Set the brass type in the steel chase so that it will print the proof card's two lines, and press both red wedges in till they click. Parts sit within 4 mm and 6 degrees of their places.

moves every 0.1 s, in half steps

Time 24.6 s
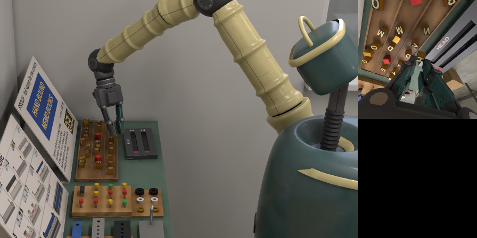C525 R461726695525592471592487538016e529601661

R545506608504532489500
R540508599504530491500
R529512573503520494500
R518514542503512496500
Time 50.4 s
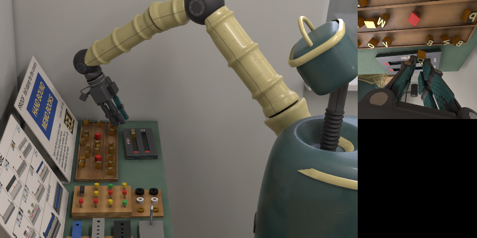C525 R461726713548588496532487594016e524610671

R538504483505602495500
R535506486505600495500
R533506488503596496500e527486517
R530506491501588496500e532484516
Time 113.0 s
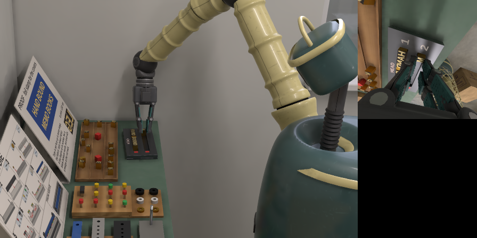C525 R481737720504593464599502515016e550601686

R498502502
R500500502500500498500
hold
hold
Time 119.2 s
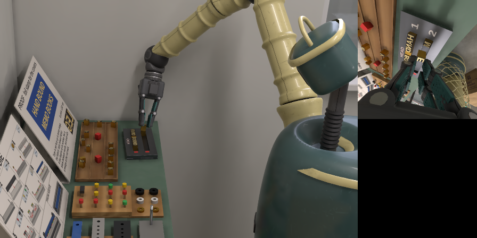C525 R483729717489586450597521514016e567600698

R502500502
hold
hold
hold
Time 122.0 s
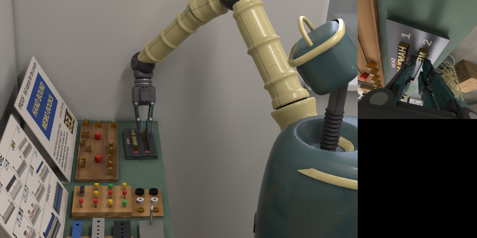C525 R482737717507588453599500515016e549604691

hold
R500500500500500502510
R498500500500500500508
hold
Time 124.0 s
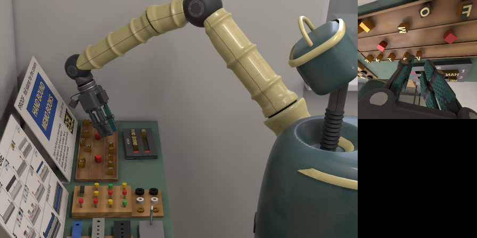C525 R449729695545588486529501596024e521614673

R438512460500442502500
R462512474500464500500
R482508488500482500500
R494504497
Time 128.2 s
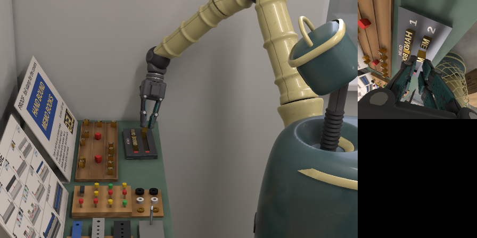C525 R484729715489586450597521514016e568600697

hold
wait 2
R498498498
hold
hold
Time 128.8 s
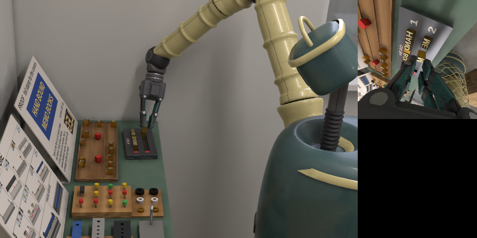C525 R484729714489586450597521515016e568600697

hold
R500502498
R499506496
R499510496
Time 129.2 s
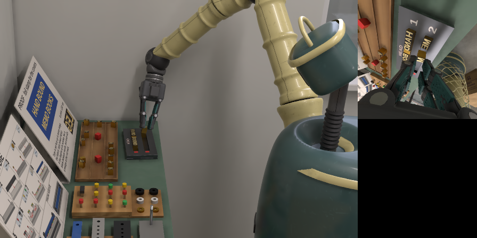C525 R484730714489586450597521515016e568600697

R498510498
R500510500
R500510500
R500510500
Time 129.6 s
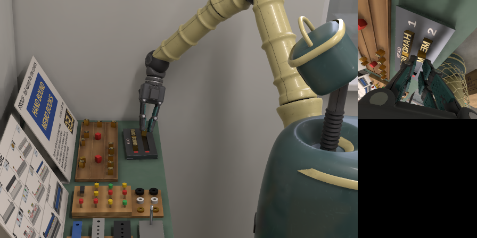C525 R484733714489586450597521515016e567601698

R500508498502498500500
R500506498
R502504498500500500500
R504502501
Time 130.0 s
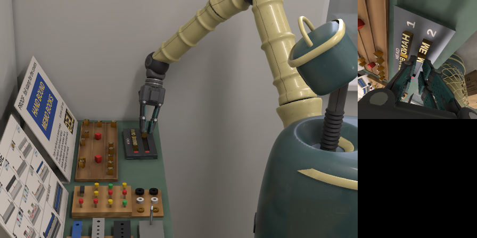C525 R484734714489586450597521515016e566602698

R502502500501500496500
R498502498501500492500
R494504497503500484500
R492504499504500480500
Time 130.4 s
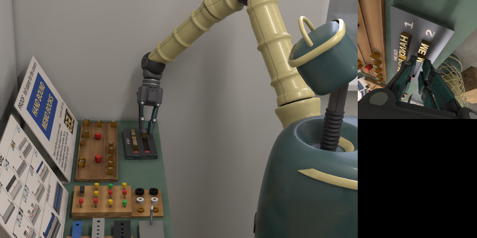C525 R483735714496587452598513516016e561602696

R492506500504500480500
R492504500503500482500
R494504501502500488500
R496504501501500492500
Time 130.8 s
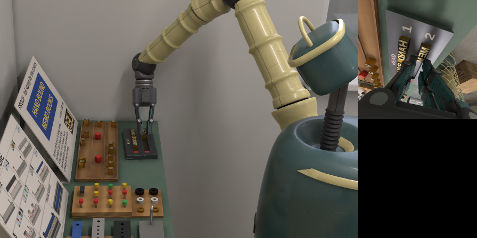C525 R482736715507588453599500516016e550603690

hold
hold
R500500500500500502510
R500500500500500500508
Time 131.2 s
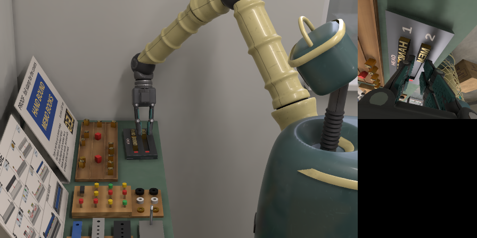C525 R482737715507588453599500516024e550603690

R500500500
hold
hold
R500494500
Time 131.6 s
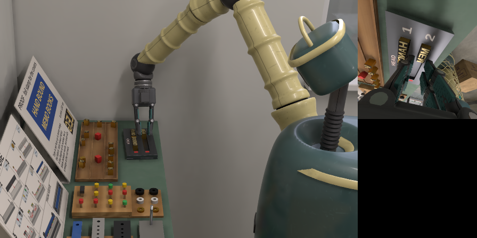C525 R482737715507588453599500516024e549603690

R500488498
R500482498
R498476498
R492474490500504500500
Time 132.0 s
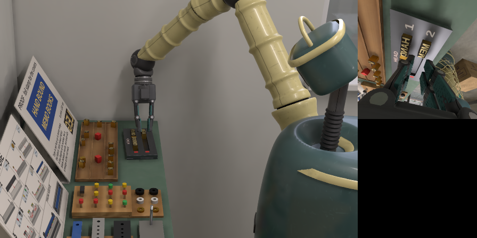C525 R481732714507588453599500515024e551602689

R480476476500508500500
R460482452500514500500
R438488429500520500500
R425492414500526500500
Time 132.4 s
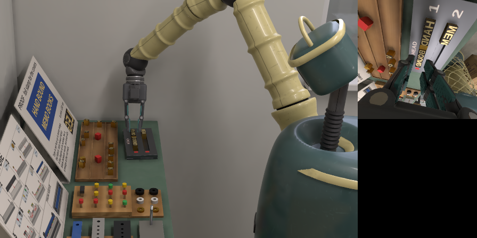C525 R471729703502588453600500503024e548599682

R418494407500530502500
R416496405500530502500
R416498405500530502500
R416502405500530502500
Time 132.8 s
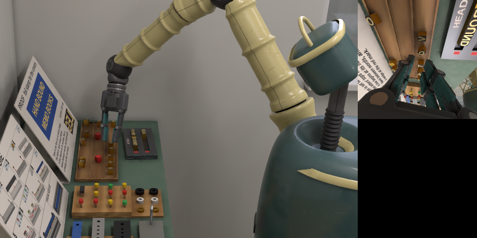C525 R453729682491588454598500481024e539598669

R418502407500530502500
R419504409500530502500
R424506416500528502500
R443508436500522502500
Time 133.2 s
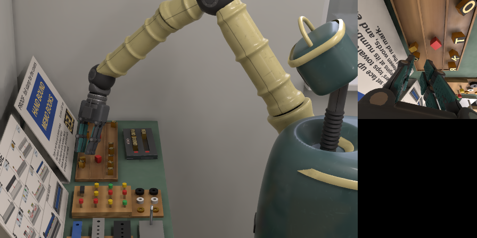C525 R436730663482588457592500461024e531598655

R465510461500514502500
R483508481
R493504495
hold
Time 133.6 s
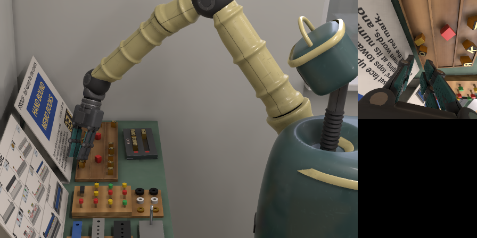C525 R433731659480588457590500457024e528599652

hold
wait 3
R502498500
hold
hold
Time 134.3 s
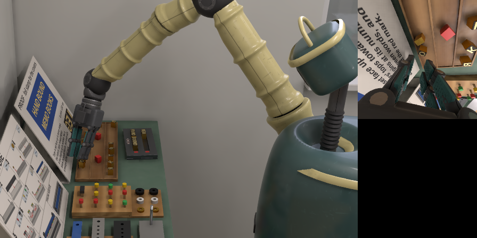C525 R433731660479588457590500457024e528599652

hold
R502508500498502500500
R502516500
R502520500
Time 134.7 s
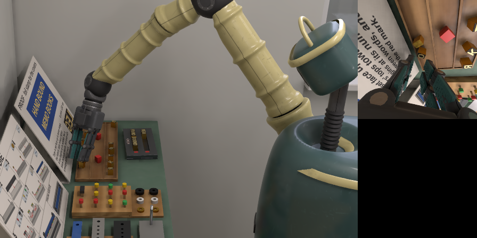C525 R433734660479588457590500456024e527600653

R500518498
R500512498
R500506500500500500476
hold
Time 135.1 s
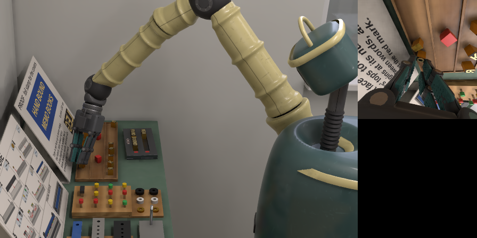C525 R433736660479588457590500456016e526601654

hold
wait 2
R500492500
R500482500
R500470498
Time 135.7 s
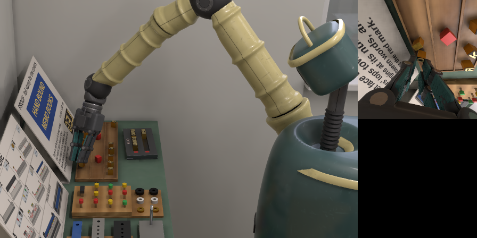C525 R433734660479588457590500456016e527600654

R502464500
R510466510502496500500
R524474523502492502500
R548482548501484504500
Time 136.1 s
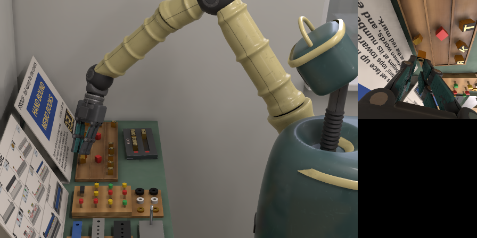C525 R436727662480588457591501459016e532597653

R569488568503476507500
R583494579502472509500
R586496583502472509500
R588498586502470509500
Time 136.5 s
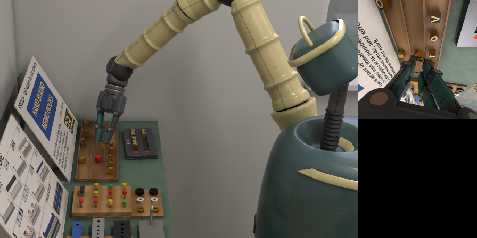C525 R453726679482587455597508477016e545594669

R587502588502470509500
R589504588502470509500
R588506586502470509500
R586508583500470508500
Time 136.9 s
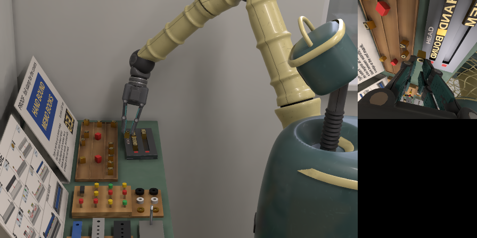C525 R472726698485587452599516499016e560595685

R577510578501472506500
R554512557501480504500
R532512535502488502500
R516508513
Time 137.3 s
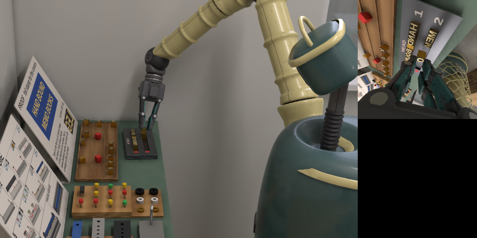C525 R484729711489586450597521515016e569599695

R506502503500498500500
hold
hold
R500500498
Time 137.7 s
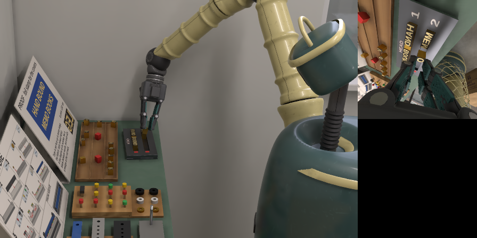C525 R485729711489586450597521515016e569599696

R498504498
R498508500
R498510500
R500510500
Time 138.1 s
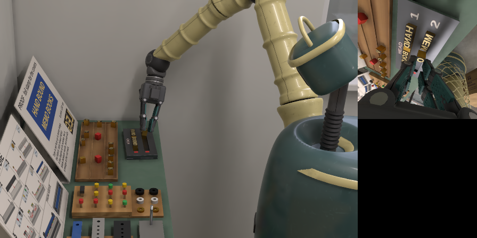C525 R484731711489586450597521515016e568599696

R500510498
R500510498
R500508498
R500506498
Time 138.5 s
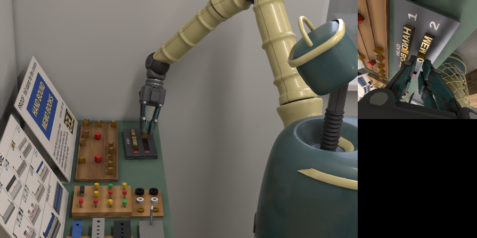C525 R484734711489586450597521515016e567600697

R502504498
R502504500
R502502500502500498500
R500502500501500496500
